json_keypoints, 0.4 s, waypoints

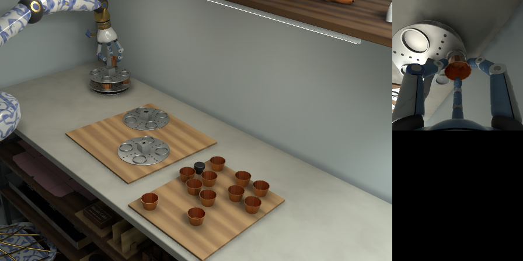R 724 94 113, 13 -9 -99, 99 -6 13, 42, tips 0 -28 146, 26 14 146, -25 15 146. Base. Camera -451 -1555 917, 63 59 -50, 70 -71 4
{"arm": {"points": [708.4, 104.8, 231.2, 693.1, 96.3, 108.5, 754.7, 92.6, 116.8], "thumb": [0.0, -28.5, 145.6], "index": [26.2, 14.4, 145.8], "middle": [-25.1, 14.6, 145.8]}, "base": [0.0, 0.0, 0.000]}

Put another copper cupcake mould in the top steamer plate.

{"arm": {"points": [709.3, 103.0, 214.8, 700.5, 95.2, 93.0, 747.2, 92.4, 99.0], "thumb": [0.0, -19.6, 142.3], "index": [13.0, 7.7, 140.7], "middle": [-12.3, 9.2, 140.8]}, "base": [0.0, 0.1, 0.000]}
